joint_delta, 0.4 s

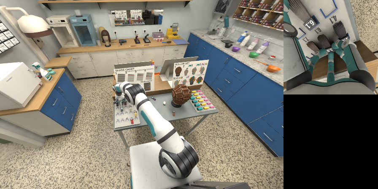R joints -24 71 57 -3 45 23, 722 281 36, 12 1 -99, 99 5 12, 93, tips 0 -119 127, 14 -2 143, 13 18 146, -13 18 147, -21 -6 145. Torso joints 762. Base. Head -11 48. Camera 21 174 906, 65 -13 -75, -19 -98 0

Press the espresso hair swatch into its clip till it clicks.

R499505494500501496501t500500500i487501493m500500500r500500500l511501495 B500500500
